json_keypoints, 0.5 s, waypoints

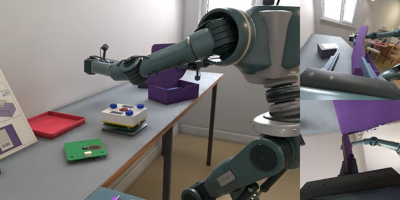R 540 -103 142, 3 100 -8, -100 3 0, 2. L 595 164 166, -3 -100 -7, -100 3 0, 64. Base. Camera -477 963 372, 73 -63 -27, -65 -76 2
{"right": {"points": [536.3, -222.5, 151.5, 550.8, -103.3, 141.8, 528.4, -102.6, 141.9]}, "left": {"points": [598.9, 283.9, 174.9, 553.0, 165.6, 166.4, 637.1, 163.0, 166.2]}, "base": [0.0, 0.0, 0.000]}

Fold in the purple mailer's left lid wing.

{"right": {"points": [536.2, -222.6, 148.6, 549.8, -103.3, 138.8, 529.4, -102.7, 138.9]}, "left": {"points": [548.4, 252.6, 175.7, 503.3, 134.0, 166.9, 587.5, 132.0, 166.6]}, "base": [0.0, -0.1, 0.000]}
